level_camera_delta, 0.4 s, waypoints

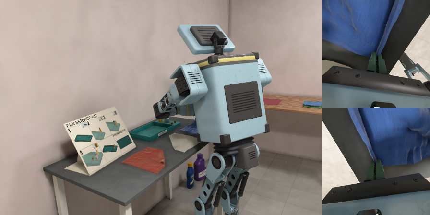R 386 622 1894, 1 100 1, -79 0 61, 3. L 273 622 1716, 1 100 0, 89 -1 -46, 3. Base. Camera 635, -1 24 97, 100 4 0

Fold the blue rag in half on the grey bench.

R499461502500500500503 L496462503499501502503 B500500500
